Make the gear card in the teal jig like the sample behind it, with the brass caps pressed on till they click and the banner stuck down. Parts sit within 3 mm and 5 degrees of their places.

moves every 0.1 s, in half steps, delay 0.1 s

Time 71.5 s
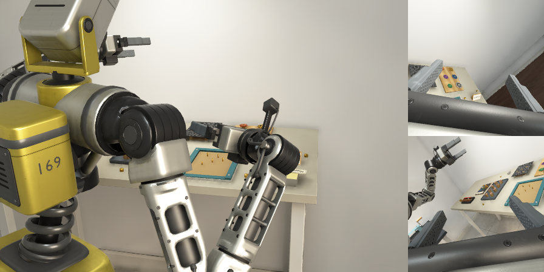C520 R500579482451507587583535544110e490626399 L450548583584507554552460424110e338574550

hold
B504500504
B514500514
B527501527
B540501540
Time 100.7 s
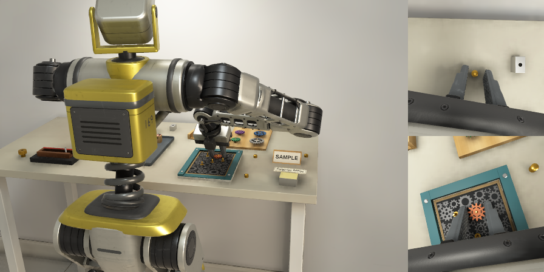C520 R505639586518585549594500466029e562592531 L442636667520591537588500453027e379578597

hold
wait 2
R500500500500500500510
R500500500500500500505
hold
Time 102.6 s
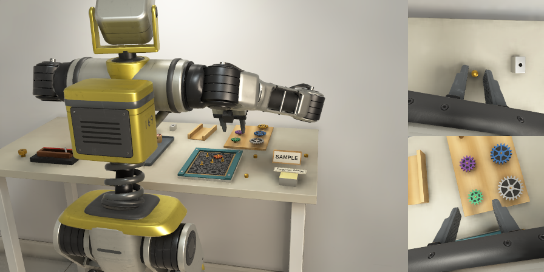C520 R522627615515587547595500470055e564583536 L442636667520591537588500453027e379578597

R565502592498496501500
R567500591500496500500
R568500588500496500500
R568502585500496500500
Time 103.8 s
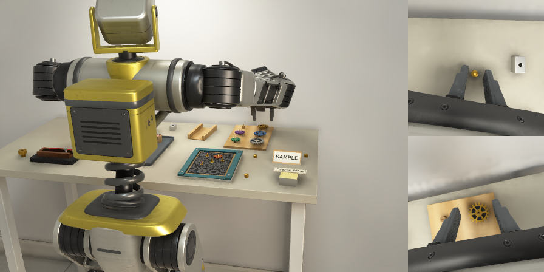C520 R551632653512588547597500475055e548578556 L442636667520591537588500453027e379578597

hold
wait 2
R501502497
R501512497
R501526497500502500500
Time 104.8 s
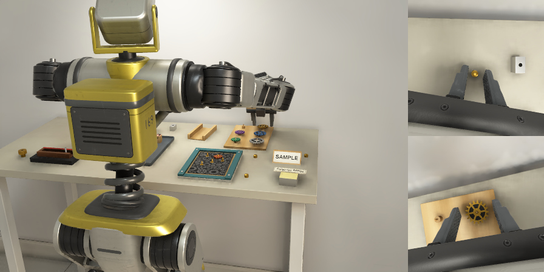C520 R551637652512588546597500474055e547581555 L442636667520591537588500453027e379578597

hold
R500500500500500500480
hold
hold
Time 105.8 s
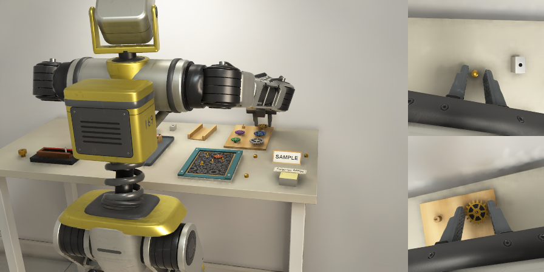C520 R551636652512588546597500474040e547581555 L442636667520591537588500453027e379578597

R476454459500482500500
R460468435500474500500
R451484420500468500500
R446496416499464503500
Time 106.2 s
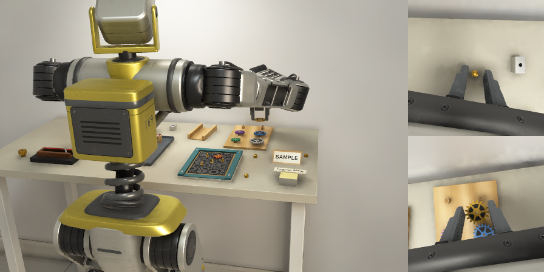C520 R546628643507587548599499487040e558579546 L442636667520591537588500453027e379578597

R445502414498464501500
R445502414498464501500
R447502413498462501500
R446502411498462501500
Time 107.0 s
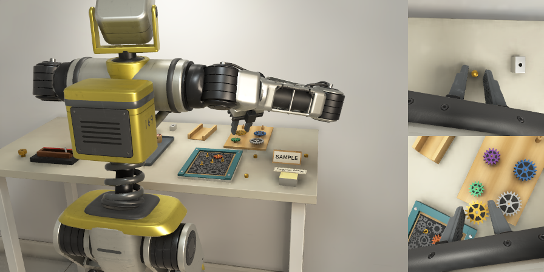C520 R523627606481588544592499540040e573578521 L442636667520591537588500453027e379578597

R448504412500464500500
R448510415500464500500
R456524429498470501500
R469538447498478501500
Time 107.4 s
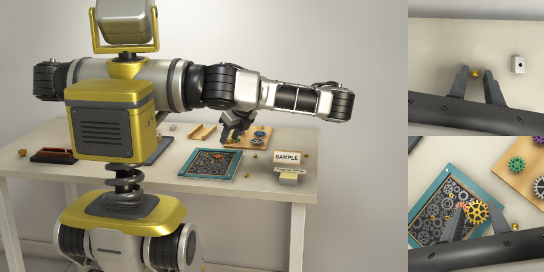C520 R512628586470587538578500563040e576576511 L442636667520591537588500453027e379578597

R482538469500486500500
R493526488500494500500
R498512497
R500504500
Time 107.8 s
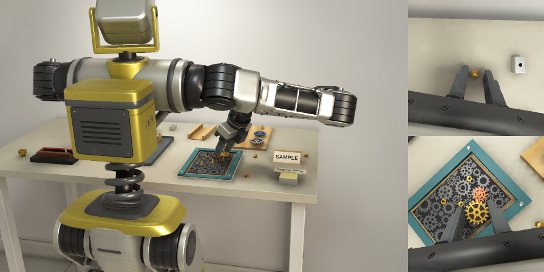C520 R507635579465587534570500571040e576578508 L442636667520591537588500453027e379578597

hold
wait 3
R500502500
R498504501
R498506501
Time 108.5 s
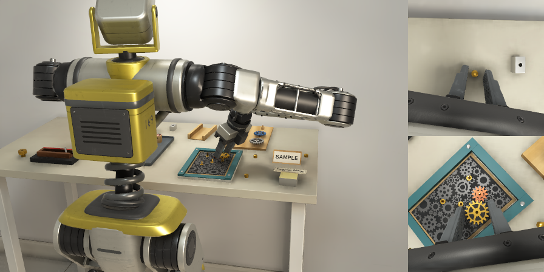C520 R507635579465588534570500571040e576578508 L442636667520591537588500453027e379578597

R500508500
R500506500
R500504500
R499504498
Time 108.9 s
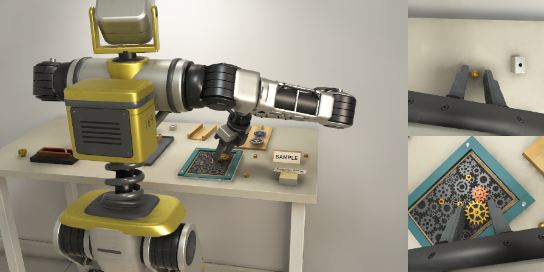C520 R507637579466588534570500571040e576579509 L442636667520591537588500453027e379578597

R499504498
R500504500
R500506500
R500508500
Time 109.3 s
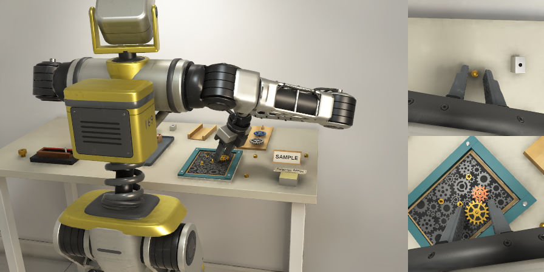C520 R507638579465588534570500571040e576579509 L442636667520591537588500453027e379578597

R500508500
hold
R500502500
hold
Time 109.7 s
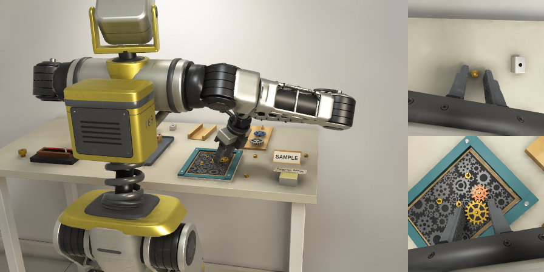C520 R507639579465587534570500571040e576580509 L442636667520591537588500453027e379578597

hold
R500500500500500500510
R500500500500500500505
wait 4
R500498500
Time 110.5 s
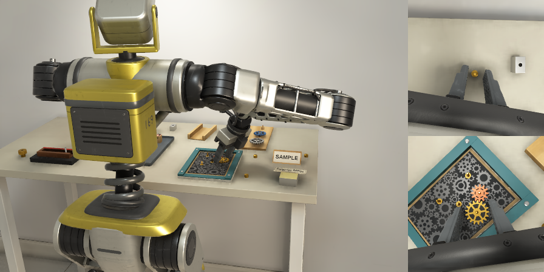C520 R507639579465587534570500571045e576580508 L442636667520591537588500453027e379578597

R500490500
R502478503
R507460517500504500500
R517446534499508498500
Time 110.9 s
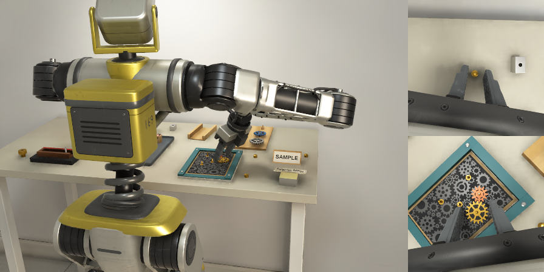C520 R507636579466588534570500571045e576579509 L442636667520591537588500453027e379578597

R533454560496512498500
R546472582496516498514
R555488593496520498500e488498551
R558496596496520498500e486498552
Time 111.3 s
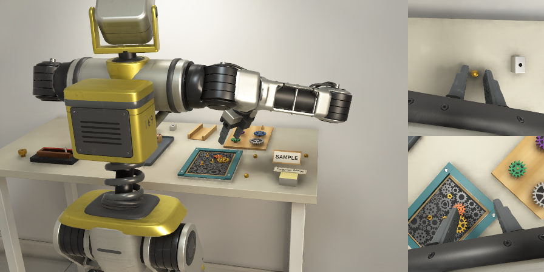C520 R515627594471589535577500563059e575577515 L442636667520591537588500453027e379578597

R562500594496520498500
R564500590498520497500
R568500588497520495500
R569500587495520496500
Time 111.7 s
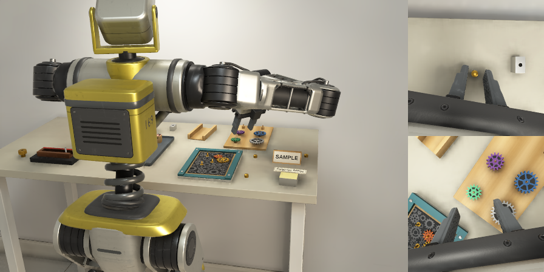C520 R529627614478590536586501551059e571577526 L442636667520591537588500453027e379578597

R569502582496520498500
R567504574498518497500
R550512554498514497500
R530520531499510498500
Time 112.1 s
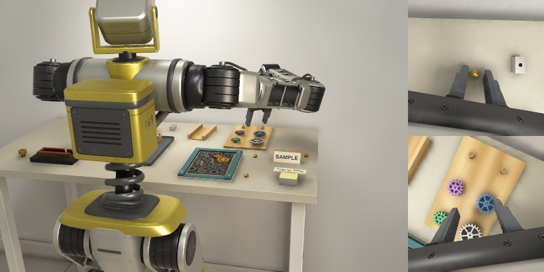C520 R543628631484592536592501539059e564577539 L442636667520591537588500453027e379578597

R515522514
R505516504
R500508500
hold
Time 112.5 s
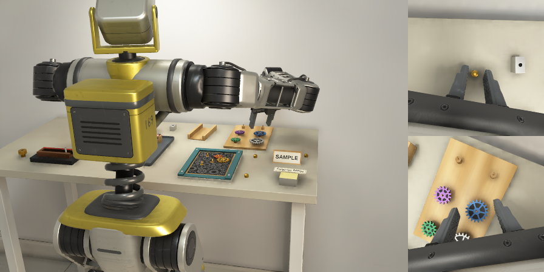C520 R545631634486592536593501536059e561578542 L442636667520591537588500453027e379578597

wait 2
R499502498
R499506498
R499518498
R499528498
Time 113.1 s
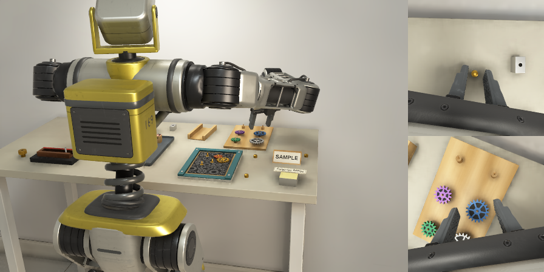C520 R545632634486592536593500536059e562578542 L442636667520591537588500453027e379578597

R499526498
R500518500
R500510500
hold
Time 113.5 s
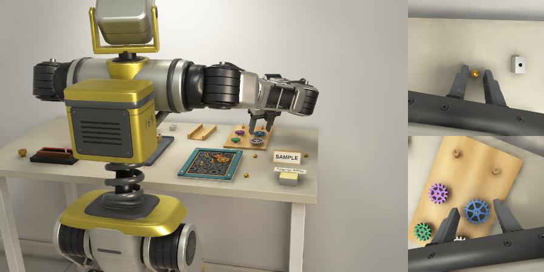C520 R545637633486592536593500536059e561581542 L442636667520591537588500453027e379578597

hold
R500500500502502499481
hold
R500500500500500500500
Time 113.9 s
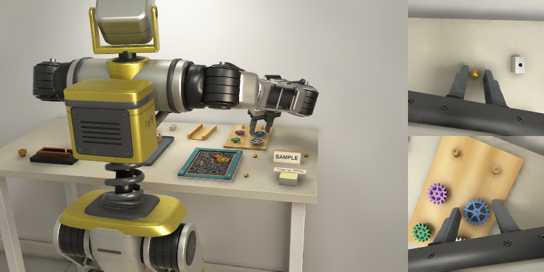C520 R545638633486592537594500535045e561581542 L442636667520591537588500453027e379578597

hold
R500496500500500500493
R500488500
R491472493500498500504
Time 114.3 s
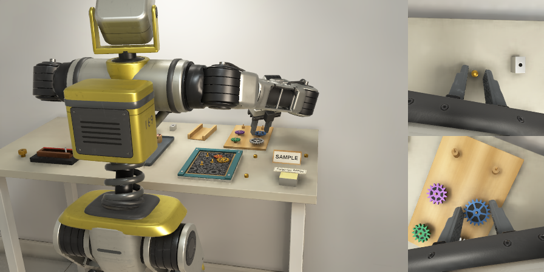C520 R545637633486592537594500535045e561581542 L442636667520591537588500453027e379578597

R476454484500494500500
R456454468500490500500
R432468452498486501500
R418486439498484501500
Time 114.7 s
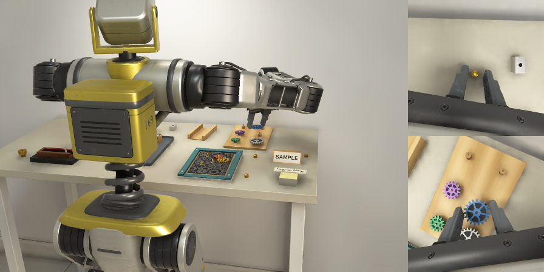C520 R540629630485592537592499539045e564578539 L442636667520591537588500453027e379578597

R416496431498482501500
R417500426500480500500
R419502425500480500500
R422502423498480501500e511498480
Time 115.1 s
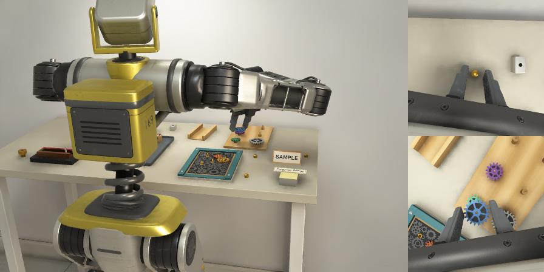C520 R522627615481592534586499551045e568578533 L442636667520591537588500453027e379578597

R425500419498482501500
R428500417498482501500
R432502415498480501500
R435504413498480501500
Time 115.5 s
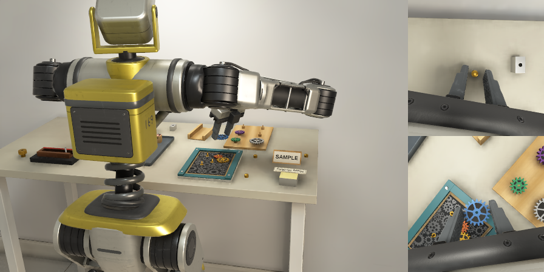C520 R506627597476592531578499562045e570578529 L442636667520591537588500453027e379578597

R438508411500482500500
R448520419500484500500
R464534438500488500500
R478538462498492501500
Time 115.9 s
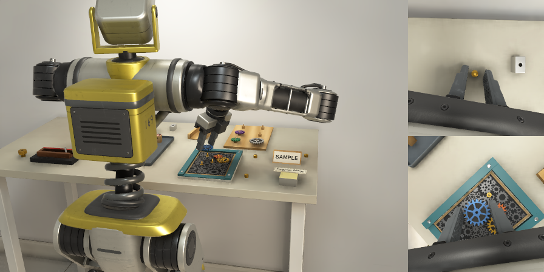C520 R493630578472592527569499572045e570581526 L442636667520591537588500453027e379578597

R490528483498496501500
R498516497
hold
hold
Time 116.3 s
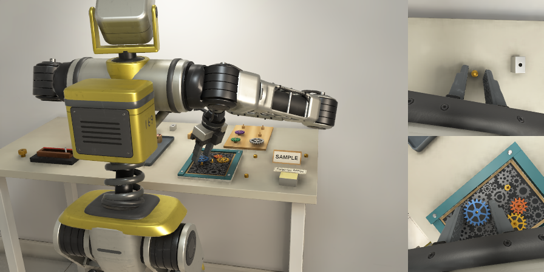C520 R490636573471592526566500575045e570585524 L442636667520591537588500453027e379578597

hold
R500500500
R500502500
R499504498
R499506498
R500506500
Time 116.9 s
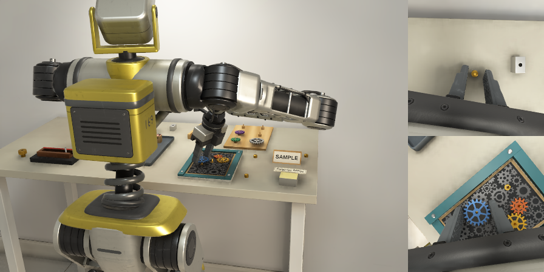C520 R490636573471592526566500575045e570585524 L442636667520591537588500453027e379578597

hold
R498504501
R500504500
R500504500
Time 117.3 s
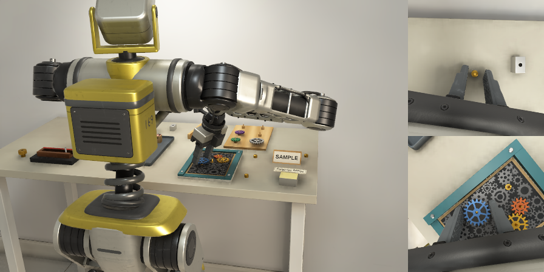C520 R490637573471592526566500575045e569585524 L442636667520591537588500453027e379578597

R500506500
R500506500
R500506500
R500506500
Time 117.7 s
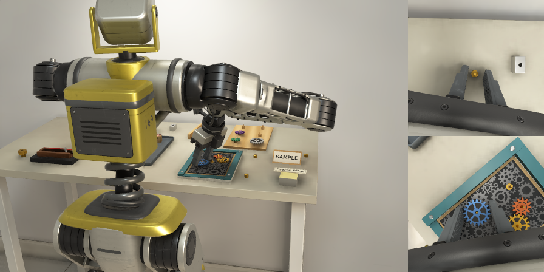C520 R490638573471592526566500575045e569586524 L442636667520591537588500453027e379578597

hold
hold
hold
R500500500500500500510
R500500500500500500505
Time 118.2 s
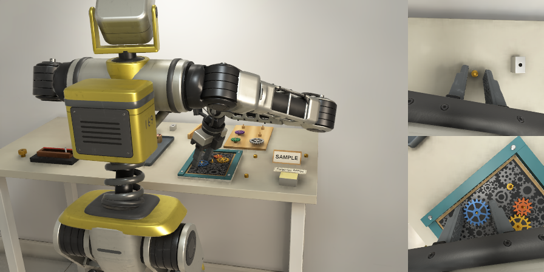C520 R490639573471592526566500575045e569586524 L442636667520591537588500453027e379578597

hold
hold
hold
hold
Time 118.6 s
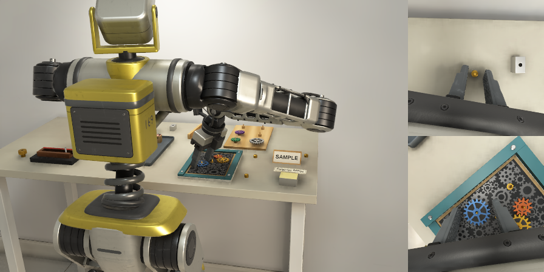C520 R490639573471592526566500575055e569586524 L442636667520591537588500453027e379578597

hold
hold
R500496500e502492503
R500486500
R504472507500502500500
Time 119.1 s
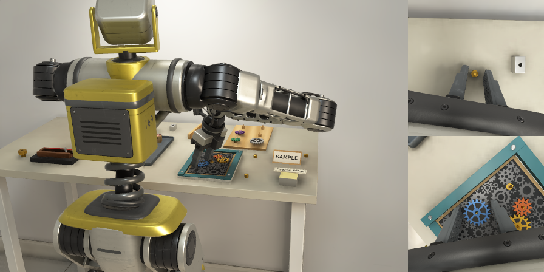C520 R490639573471592526566500575050e569586524 L442636667520591537588500453027e379578597

R508458518500508500500
R517458537500516500500
R529474557499526498500
R539488574499534498500
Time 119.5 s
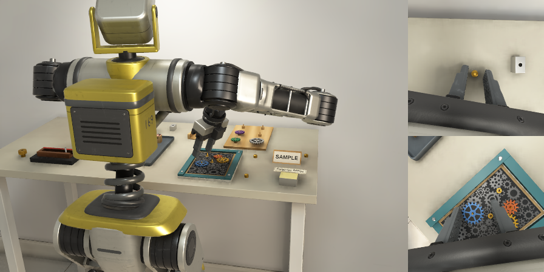C520 R492631577473592528571500570050e570582526 L442636667520591537588500453027e379578597

R544496579499536498500
R547498577499536498500
R551500575500538500500
R553500575500538500500e490494522
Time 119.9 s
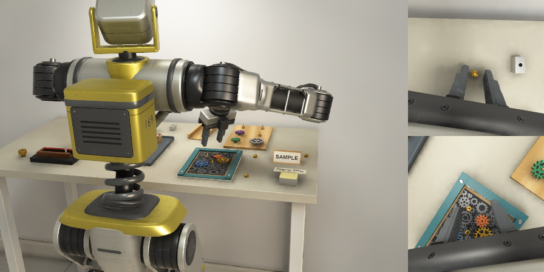C520 R501630594482593532587500550050e568582531 L442636667520591537588500453027e379578597

R554500573499536498500e489492525
R557500569499536498500e487494526
R558500568500538500500
R553500559500534500500
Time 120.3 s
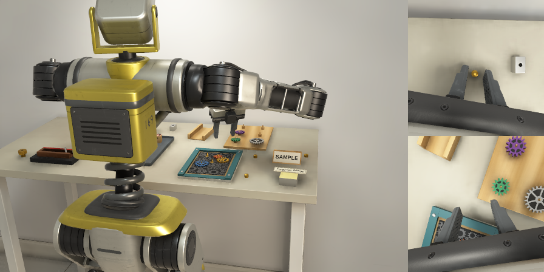C520 R513630610491593535597500524050e565581536 L442636667520591537588500453027e379578597

R541500543499524498500
R524500525499514498500
R512504512
R504508502502502499500
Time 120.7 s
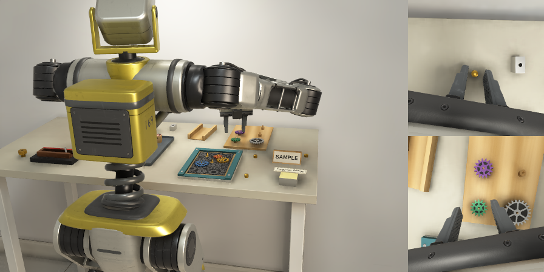C520 R522630620499594535600500504050e562580540 L442636667520591537588500453027e379578597

R499510498
R499506498
hold
hold
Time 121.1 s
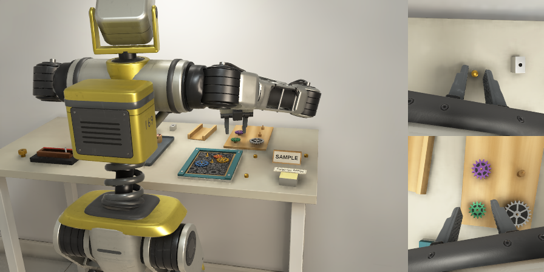C520 R522631620499593536600499503050e562581540 L442636667520591537588500453027e379578597

R500502500
R500506500
R500520500
R498530501499502503500
R498528501
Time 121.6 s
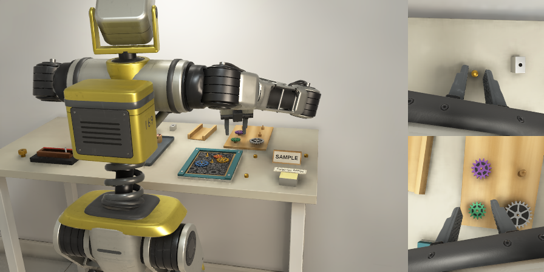C520 R522633620499593536600499504050e562582540 L442636667520591537588500453027e379578597

R500518500500500500500
hold
hold
R500500500500500500479
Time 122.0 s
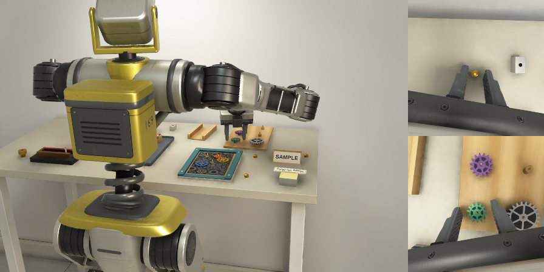C520 R522638620499593536600500503050e561584540 L442636667520591537588500453027e379578597

hold
hold
hold
hold
R500492500500500500493
